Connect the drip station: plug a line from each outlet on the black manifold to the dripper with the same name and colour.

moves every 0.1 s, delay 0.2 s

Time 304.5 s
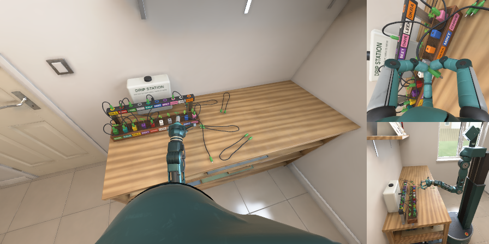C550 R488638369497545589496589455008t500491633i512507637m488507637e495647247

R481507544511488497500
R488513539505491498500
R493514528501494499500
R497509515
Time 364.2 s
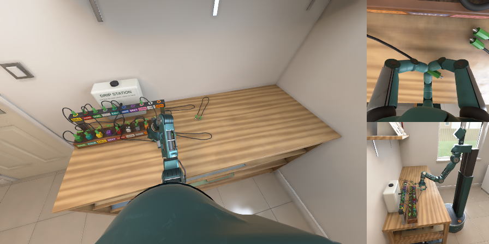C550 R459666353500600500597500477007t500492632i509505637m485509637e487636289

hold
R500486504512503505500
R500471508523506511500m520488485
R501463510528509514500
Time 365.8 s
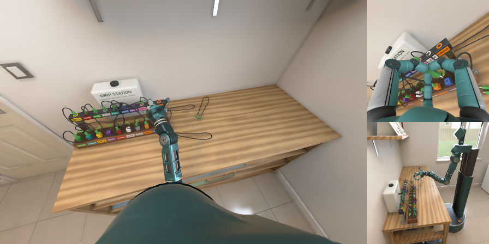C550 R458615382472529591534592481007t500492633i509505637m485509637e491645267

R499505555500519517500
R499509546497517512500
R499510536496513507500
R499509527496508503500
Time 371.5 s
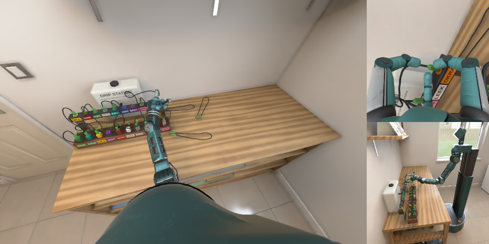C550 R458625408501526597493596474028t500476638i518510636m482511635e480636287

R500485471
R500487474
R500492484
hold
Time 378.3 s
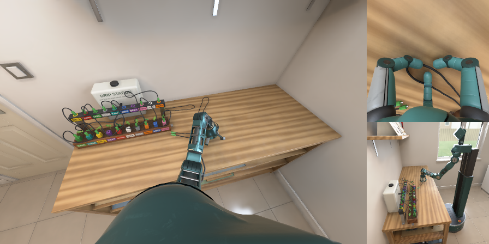C550 R538675361500600500402500479025t500480636i518510636m482510636e506631295

Rt500499502
Rt500499503
Rt500500502i498499500m502499500
Rt500502502i496498500m504498500
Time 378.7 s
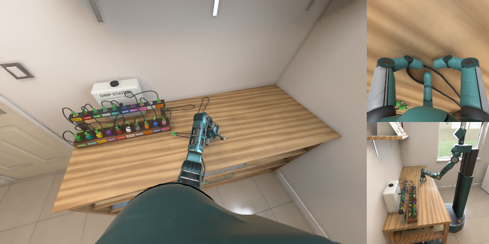C550 R538675362500600501403500478024t500481635i518510636m482510636e506632295

Rt500503501m504498500
Rt500498501i496498500m504498500
Ri496498500m504498500
Rt500497502i496498500m504498500
Ri496498500m504498500
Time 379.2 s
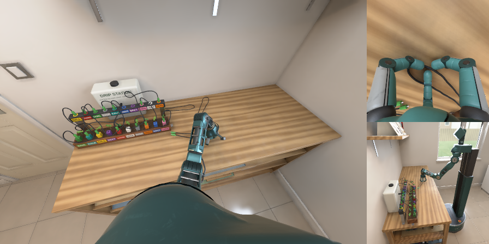C550 R538675362500600501402500478017t500482635i514508636m486508636e506631295

Ri496498500m504497500
Rt500498502i496498500m504497500
Ri496498500m505497500
Ri496498500
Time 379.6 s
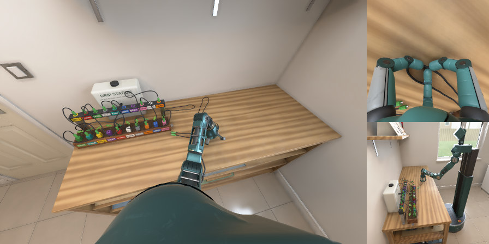C550 R538675362500600501403500478011t500481634i510506636m490506637e506632295

Ri496497500m501499499
Rt500500501i499499499m502499498
Rt500503500i495497496m506496495
Rt500506498i491495493m510494492
Rt500508497i489493491m513493490
R501503500
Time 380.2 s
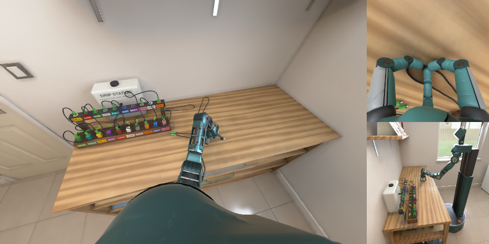C550 R538675362500600501403500478009t500481635i508505637m492505637e506632295

R509500499501502500500
R520497497502503499500i488493491m513492490
R530495496503502499500t500501500
R529495496503500499500t500500505i499500500m501499499
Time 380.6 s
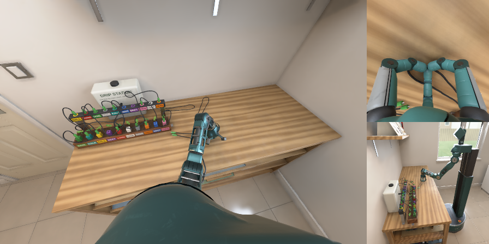C550 R541675361500600502402500479004t500488632i508504637m492505637e507632294

R516497498t500501505
Rt500502503
Rt500504501
Rt500498500i504502499m497502498
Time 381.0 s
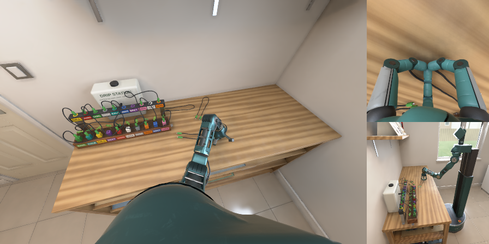C550 R549674360501600505402502480003t500489636i508505637m492505638e511632293

R500500500t500490500i510506499m491505498
Rt500488499i511506499m490506499
Rt500493500i507504500m493504500
hold
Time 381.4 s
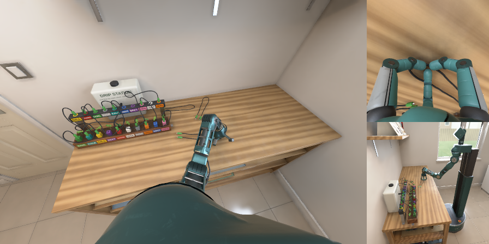C550 R550674360501600505402502480014t500484637i513508636m487507636e511632293

hold
R500499500t500497500i502501500m498501500
R500496500t500496500i504502500m496502500
R500493500t500497500i502501500m498501500
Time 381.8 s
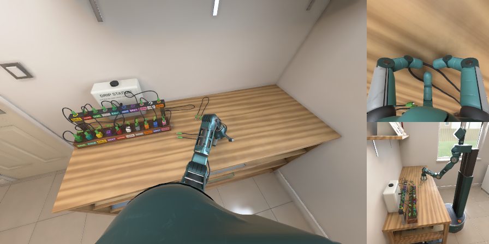C550 R550674360501600505402502480024t500480637i518510636m482510636e511632293

R500493500t500494500i506503500m494504500
R500494500t500497500i502501500m498501500
R500494500t500493500i506504500m493504500
R500494500t500498500i502501500m498501500
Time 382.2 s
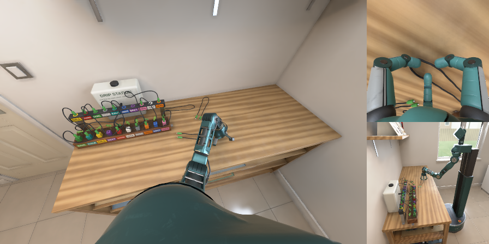C550 R550671360501600505402502480035t500474637i522513636m478513636e511631294

R500495500t500494502i506503503m494503503
R500496500t500493507i509505510m491505510
R500497500t500485515i513508515m489506514
R500497500t500487513i511506512m489506512
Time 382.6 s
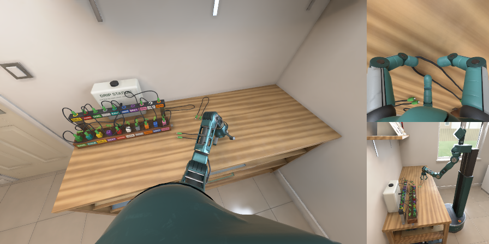C550 R550669360501600505402502480046t500468638i527516638m473516638e511631294

R500493499
R500487499
R500481500
R500479500
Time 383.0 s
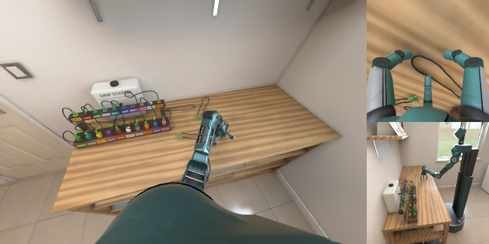C550 R550666360501600505402502480075t500454653i540523652m460523652e511630295

R500486500
R500495500
hold
hold
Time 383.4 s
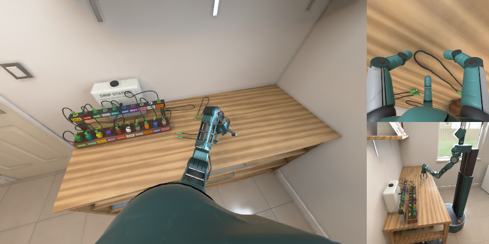C550 R550660360501600505402502480076t500454652i540523652m460523652e512629297

R477501495507503500500t500503498i497498498m503498499
R454501490514506499500t500505496i496498496m504498497
R440502485517509500500t500505495i495497494m506497494
R437501485517512501500t500505493i496497493m505497493
R436502488516513503500t500503498i499499500m501499500
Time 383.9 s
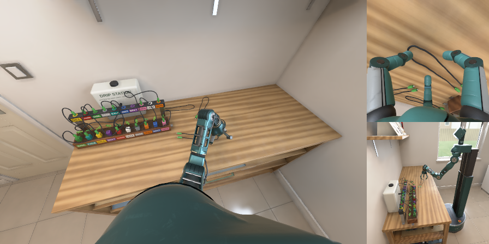C551 R540660358502599514401505484070t500457650i537521650m462522651e506634290

R436503493515513504500t500506498i494496498m506497498
R438504506511511504500t500502499i499499500m501500500
R443504520505509502500t500503499i494497497m506497497
R454504538496505500500t500506499i491495496m509495496
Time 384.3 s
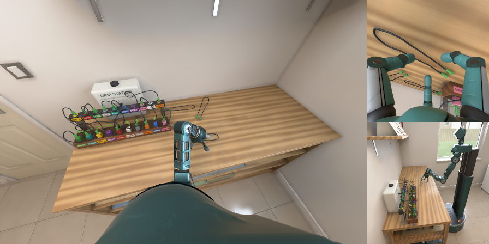C550 R514660354505593537400503504059t500462646i533519646m467519647e494642277

R466504550489501498500t500509497i488493494m512493494
R480503546486500498500t500497500i505503501m495503501
R489502533485500498500t500493500i509505501m491505501
R495500520488499498500
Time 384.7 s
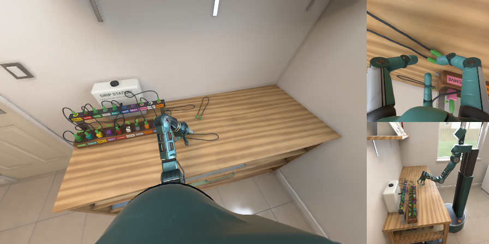C550 R494662368508594534401504512040t500470643i523513642m477513642e485634291

R498499510492499498500
R500500504496500499500
hold
hold
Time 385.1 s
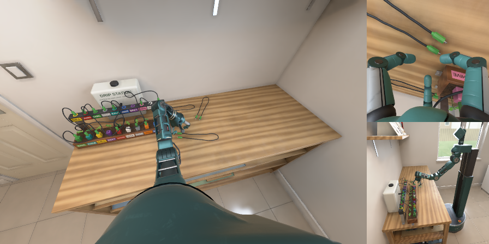C550 R491663377511598517401510510057t500463644i532518643m468518643e481621306

hold
R499509499500499500500
R499517499500498500500
R499519499
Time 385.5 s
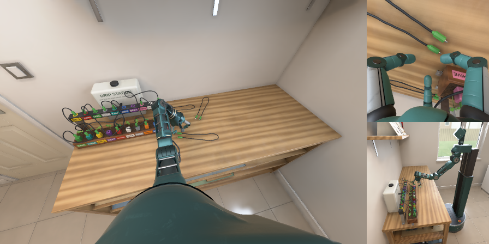C550 R491663378512598516401510511058t500463643i532519643m468519643e481620307

R499514500
R500510500
R500507501
R501504504
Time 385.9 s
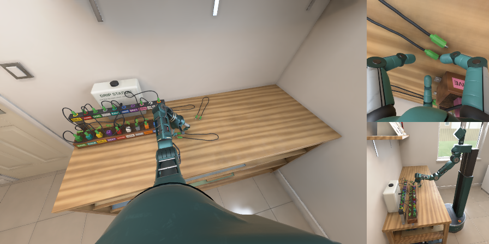C550 R491670378511598516401510509058t500463643i532519643m468519643e481622306

R502502508
R504500510
R504499511
R503500511
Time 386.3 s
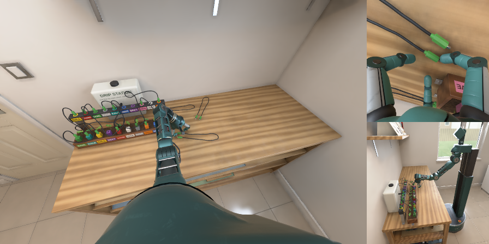C550 R491672379511598516401510509058t500463643i532519643m468519643e481620307

R502500511
R502500510
R502499510t500502497i498499497m502499496
R502493506t500502498i497498499m502499499
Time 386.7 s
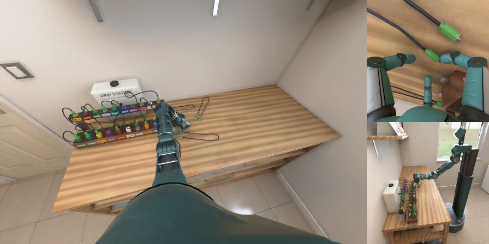C550 R492672384511598516401510509058t500463643i532519643m468519643e481616312

R501488501t500505498i494496498m506497498
R500490498498502501500t500502497i497498496m503498496
R500494498496503503500t500508495i493496495m507496495
R500496499496504504500t500508496i493496496m507496496
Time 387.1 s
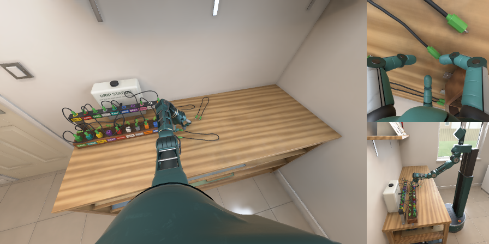C550 R493669386511598516401510509052t500465641i529517641m470517641e482613314

R500498498496504503500t500508498
R500498498496504503500t500505500i495497500m505497500
R500498497496505503500t500504500i496498500m504498500
R500497495496505504500t500503499i499499499m501499499
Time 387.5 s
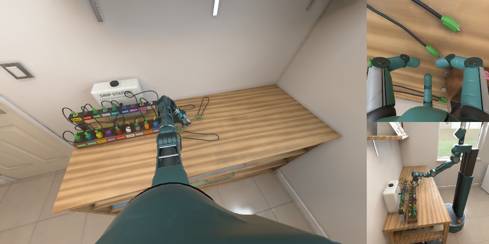C550 R493667385508599510401506514034t500474637i522512636m478513636e482608317

R500498494495504504500t500505497i495497496m505497496
R500498494495504503500t500499500i499500500m501500500
R499499494496504503500t500500499i496498499m504498499
R499499497t500500501i501501502m499500502
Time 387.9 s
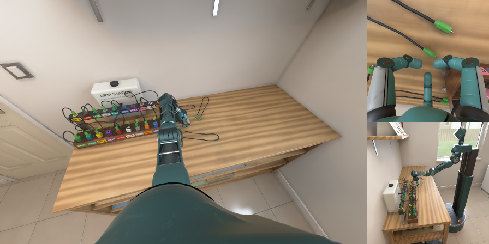C550 R493667384503600504402502520025t500479635i518510635m482511635e484604320

R500500498499501501500t500502500i498499500m502499500
Rt500501501i502501501m499501501
R500500500t500500501i501501501
hold
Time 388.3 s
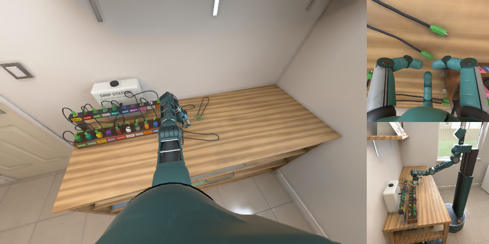C550 R492666382500600500403500524022t500480636i516509635m483510636e484602321

hold
R508509495500502500500
R514518491500504500500
R513520492
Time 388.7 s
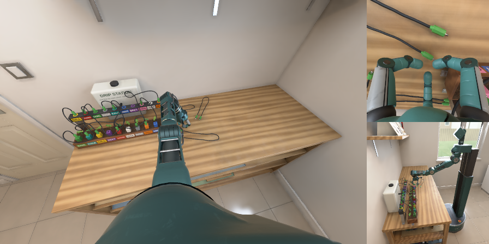C550 R492666382500600500403500524023t500480636i517510636m483510636e484602321

R507515497
R503511499
R500508499
R500505500
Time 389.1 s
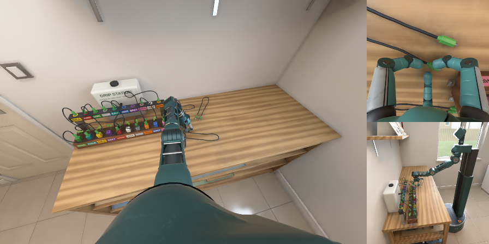C550 R497673379500600500404500527023t500480636i517510636m483510636e487606319

R499504500t500499501
R499504500
R499504500500500500500t500498502
Rt500498503
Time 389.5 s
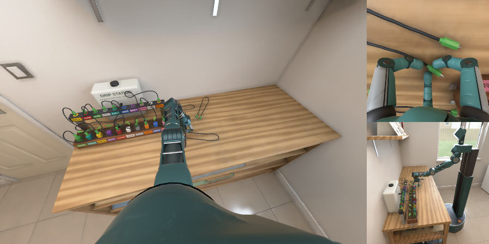C550 R497675379500600500404500527023t500481635i517510636m483510636e487605320

R499503500
Rt500498504
hold
R498503498t500497504
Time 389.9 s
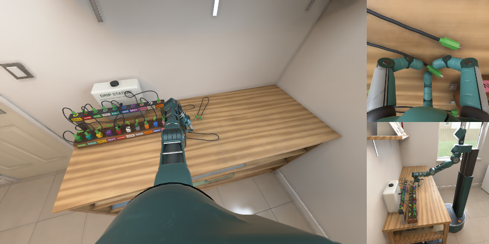C550 R497675379500600500404500527023t500481635i517510636m483510636e487605320

R497502497
R497504497
Rt500497503
hold
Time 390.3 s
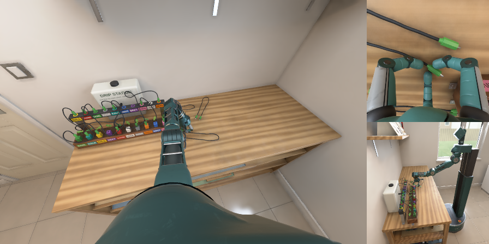C550 R497675379500600500404500528023t500480636i517510636m483510636e487607319

Rt500504501i496498500m504498501
hold
Rt500499500i496497500m504498500
Ri501501500m505497500
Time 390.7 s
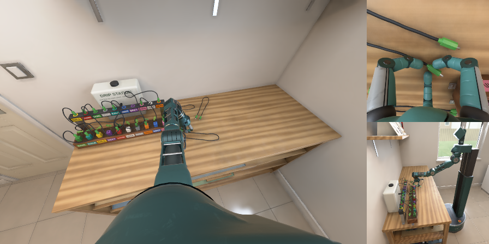C550 R497675379501600501404500527022t500480636i517510637m483510636e487607319

Rm505497500
Rt500499501i498499499m501500499
Rt500503500i493496496m504498496
Rt500507497i487492491m509495491
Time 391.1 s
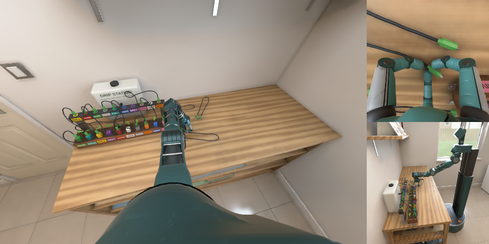C550 R497675379500600500404500527017t500481634i516509637m488507637e487607319

Rt500511494i482490486m515491487
Rt500511494i483490487
Rt500509496m515491488
Rt500504500i483490488m516491488
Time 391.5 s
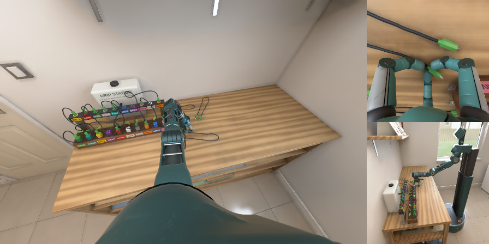C550 R497675378500600500404500527012t500485633i513508635m489507635e487607319

hold
Rt500504498i482490487m517490487
R500499500t500505498
R500495500i482489487
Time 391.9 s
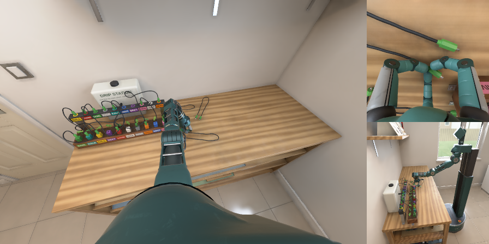C550 R497676378500600500404500527008t500491631i513507635m489507636e487607319

R500490500t500505497m518490486
R500486500i481489486
R500482500t500506496m519489485
R500478500
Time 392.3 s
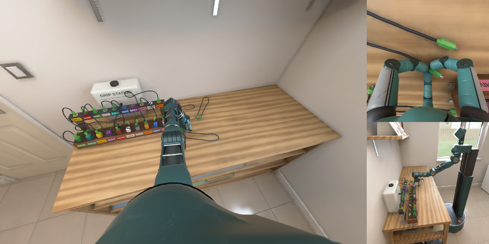C550 R497673378500600500404500527008t500491632i513507636m489506636e487608318

R500483500i480489485
R500492500
hold
Rt500507495
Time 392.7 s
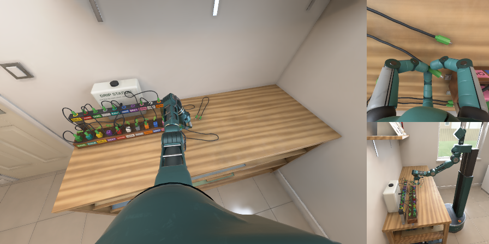C550 R497666378500600500404500527007t500492633i513507637m489506637e487609318

hold
R499499499504500501500
R497496498510499502500i480488484m520489484
R495494493514498503500
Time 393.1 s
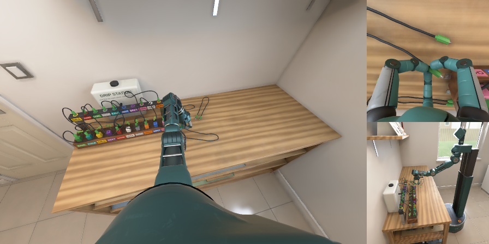C550 R497665378500600500404500527007t500492633i513507637m489506637e487609318

R494490489515497503500
R494489482515496503500
R493489476515495502500
R489491468514493501500
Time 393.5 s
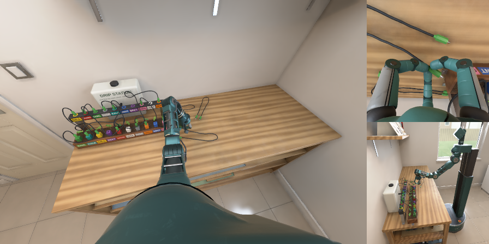C550 R495663376496598518403492524007t500492633i513507637m489506637e487622307

R484493459513491499500
R476494455512487494500
R468493454512483488500
R462487460514480483500
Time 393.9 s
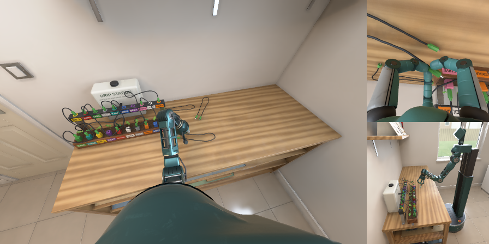C550 R490659363492593537402487512007t500492633i513507637m489506637e487636288

R460479467517478481500
R458472478519478480500
R455468489520479481500
R451471498519479482500
